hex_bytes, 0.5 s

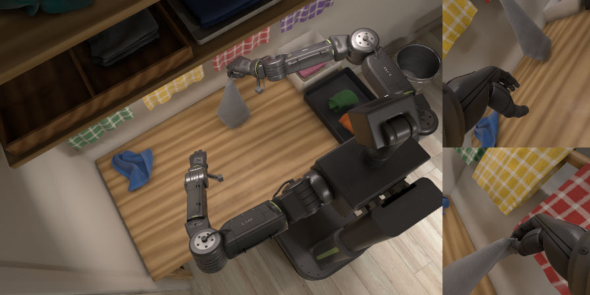R -66 1131 733, -36 92 18, -82 -40 41, 0, tips 14 40 101, 19 48 106, 3 46 104, -11 41 103, -24 44 92. L -192 1300 445, -1 99 10, 10 10 -99, 42, tips 12 -12 104, 18 -67 105, 3 -67 105, -10 -67 102, -23 -69 92. Base. Camera 2288, -9 93 36, 100 10 0

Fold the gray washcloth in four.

804869894813917581FFF800800800800800800800800800800800800800800800800800800800800800799800800800800800800800800800800800800800800800800800800
